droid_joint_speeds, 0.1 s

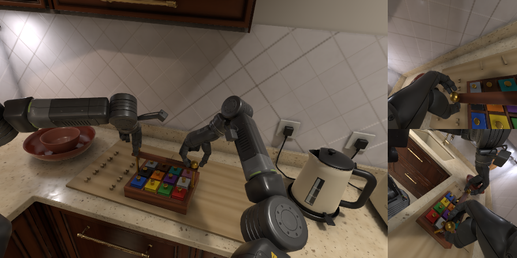R joints 98 23 -64 53 112 -99 -61, 555 -118 171, 0 0 -100, -18 98 0, 27, tips 15 26 124, 24 67 125, 6 68 125, -10 41 63, -22 39 58. L joints 119 22 -98 88 76 -94 91, 555 97 170, 1 0 -100, -88 -47 0, 27, tips 15 -26 124, 24 -68 125, 7 -68 125, -10 -41 64, -21 -39 59. Torso joints 275. Base. Camera 46 -227 588, 85 20 -49, 28 -96 8

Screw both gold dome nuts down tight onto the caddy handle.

[0.00, 0.01, 0.00, 0.01, 0.00, 0.00, 0.01, 0.77, 0.007, 0.037, 0.000, 0.000, -0.031, 0.000, 0.000, -0.041, 0.000, 0.000, -0.010, 0.016, 0.000, 0.000, 0.000, 0.00, 0.00, 0.00, 0.01, 0.00, 0.00, 0.00, 0.77, 0.000, -0.044, 0.008, -0.010, 0.041, 0.000, 0.000, 0.041, 0.000, 0.000, 0.000, 0.000, 0.000, 0.000, 0.000, 0.000, 0.000, 0.000, 0.00]
